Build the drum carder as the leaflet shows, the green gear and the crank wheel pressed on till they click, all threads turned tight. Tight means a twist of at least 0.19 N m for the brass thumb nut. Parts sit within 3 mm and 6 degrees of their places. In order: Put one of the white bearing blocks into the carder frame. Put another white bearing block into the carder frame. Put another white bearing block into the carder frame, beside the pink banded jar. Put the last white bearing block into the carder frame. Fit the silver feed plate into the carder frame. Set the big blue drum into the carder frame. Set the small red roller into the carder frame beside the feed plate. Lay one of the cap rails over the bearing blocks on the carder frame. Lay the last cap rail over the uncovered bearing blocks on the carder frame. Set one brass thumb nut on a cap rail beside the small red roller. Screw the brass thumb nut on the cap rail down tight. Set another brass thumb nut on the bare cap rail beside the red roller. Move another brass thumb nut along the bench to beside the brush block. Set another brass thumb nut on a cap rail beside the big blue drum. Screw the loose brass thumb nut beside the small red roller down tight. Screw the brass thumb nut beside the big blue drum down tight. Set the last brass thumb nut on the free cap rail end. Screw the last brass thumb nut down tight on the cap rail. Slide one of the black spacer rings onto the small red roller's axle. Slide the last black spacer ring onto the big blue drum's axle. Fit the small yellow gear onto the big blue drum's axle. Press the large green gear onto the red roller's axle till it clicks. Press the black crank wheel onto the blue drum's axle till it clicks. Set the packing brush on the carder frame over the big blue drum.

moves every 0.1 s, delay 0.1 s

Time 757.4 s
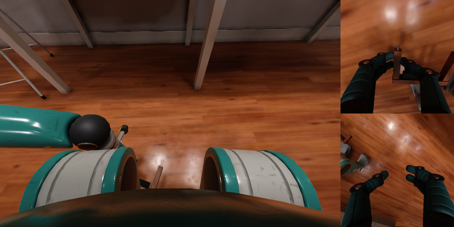C557 R580516308500600499576501565038t500472645i512527647m488527647e611403268 L456620278500600495595499470010t500513645i512487646m488487646e392525272 E500557

L492486508
L489486511
L488487512
L493492507
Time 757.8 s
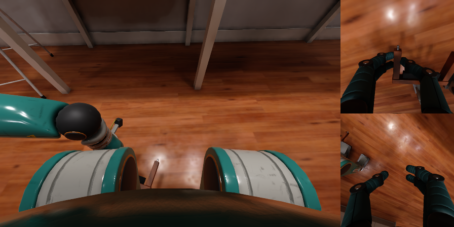C557 R580516308500600499576501565038t500472645i512527647m488527647e611403268 L452614282500600495595499470010t500513645i512487646m488487646e387520274 E500557

hold
L500500500
hold
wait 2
L493494507500492500500
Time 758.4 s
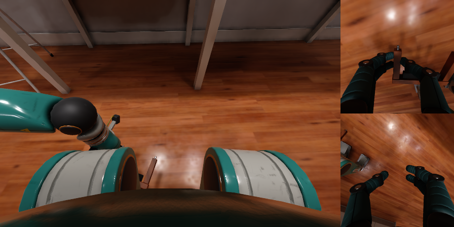C557 R580516308500600499576501565038t500472645i512527647m488527647e611403268 L451613283500600495596499471010t500513645i512487646m488487646e386519274 E500557

L486489513501484500500
L484487515501481500500
L485487514501481500500
L485486515502481501500
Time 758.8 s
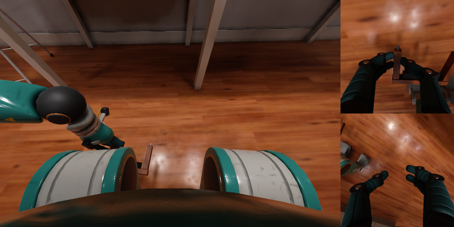C557 R580516308500600499576501565038t500472645i512527647m488527647e611403268 L445608289501600497600499495010t500513645i512487646m488487646e381515272 E500557

L484486514501481501500
L485486515501481500500
L486487514501481500500e490487499
L488487512500481500500e491488499
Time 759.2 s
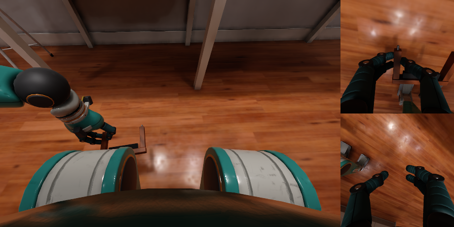C557 R580517308500600499576501564038t500472645i512527647m488527647e611403268 L438602295500600499596500527010t500513645i512487646m488487646e376510271 E500557

L490486511500481499500e491490498
L492487509499482498500e492491497
L493486508499481498500e493491497
L495486507499481498500
